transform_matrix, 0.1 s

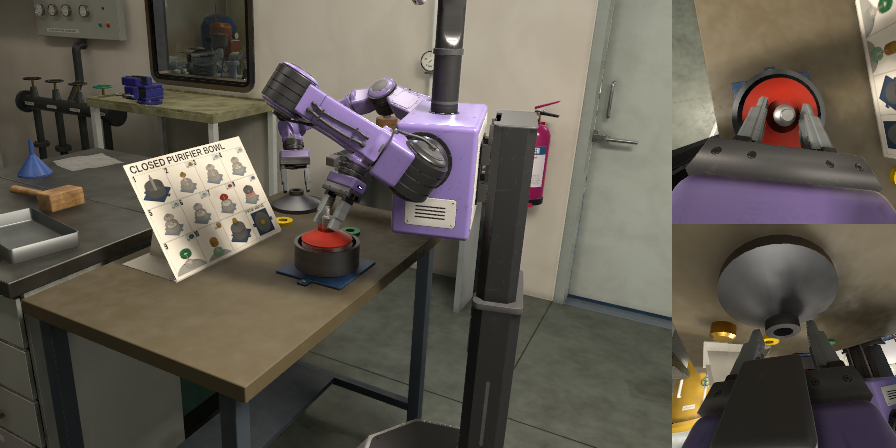R 538 -368 913, -25 50 -83, -89 -45 0, 62. L 302 72 973, 31 46 -83, 83 -56 0, 45. Base. Camera -102 1406 1471, 26 -90 -34, -96 -28 2
right matrix: 0.375 -0.892 -0.251 0.538 -0.741 -0.452 0.497 -0.368 -0.557 0.000 -0.831 0.913; gripper: 0.062
left matrix: 0.462 0.831 0.312 0.302 0.690 -0.557 0.463 0.072 0.558 0.002 -0.830 0.973; gripper: 0.045
base: 0.000 0.000 0.000

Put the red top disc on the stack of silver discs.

right matrix: 0.375 -0.892 -0.251 0.538 -0.741 -0.451 0.497 -0.368 -0.557 0.000 -0.831 0.913; gripper: 0.025
left matrix: 0.461 0.831 0.312 0.303 0.690 -0.557 0.463 0.072 0.558 0.002 -0.830 0.973; gripper: 0.062
